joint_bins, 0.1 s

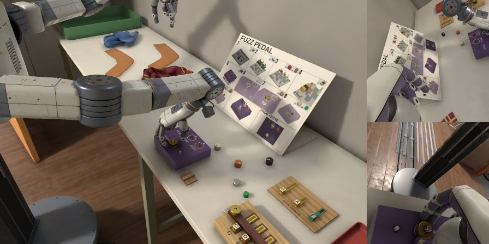R joints 84 6 -100 38 115 -111 -145, 578 -100 57, -1 0 -100, -100 0 1, 27, tips 15 25 124, 24 67 125, 6 68 125, -10 40 66, -22 39 59. L joints 87 54 -55 89 94 -86 -9, 583 270 323, 0 0 -100, -70 71 0, 38, tips 15 -11 124, 15 -83 126, 7 -44 74, -10 -40 66, -21 -39 60. Torso joints 647. Base. Camera 521 -760 627, 11 80 -60, 99 -12 1

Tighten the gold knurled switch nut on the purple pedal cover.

127 133 132 133 131 133 142 56 128 132 128 128 125 128 128 124 128 128 128 128 128 128 128 128 128 128 128 128 128 128 100 128 128 128 128 128 128 128 128 128 128 128 128 128 128 128 128 128 128 128
